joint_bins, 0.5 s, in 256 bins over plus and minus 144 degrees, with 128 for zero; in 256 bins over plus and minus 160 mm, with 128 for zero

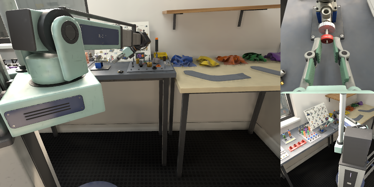R joints -37 80 90 90 53 -105 69, 382 474 902, -74 41 -53, 48 88 0, 22. Torso joints 639. Base. Camera 68 -543 1161, 39 81 -44, 89 -45 -5

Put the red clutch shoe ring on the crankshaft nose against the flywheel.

127 128 126 126 128 129 129 0 128 128 128 128
